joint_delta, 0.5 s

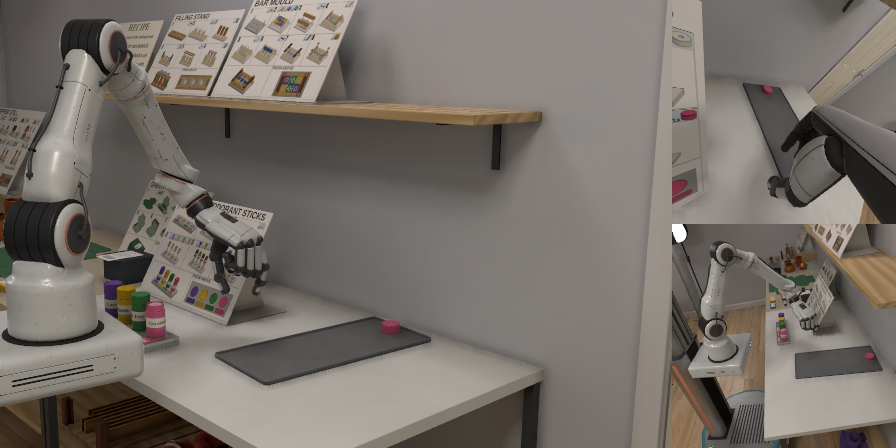R joints -38 22 116 -68 61 106, 543 203 128, 2 -2 -100, 67 -74 3, 31, tips 21 30 176, 21 103 178, 9 61 105, -14 57 93, -30 55 85. Torso joints 517. Base. Camera -337 -1416 626, 57 80 -19, 82 -58 1

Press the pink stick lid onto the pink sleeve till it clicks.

R622593387481440445499t500500500i500499500m500500500r500500500l500500500 B500500500
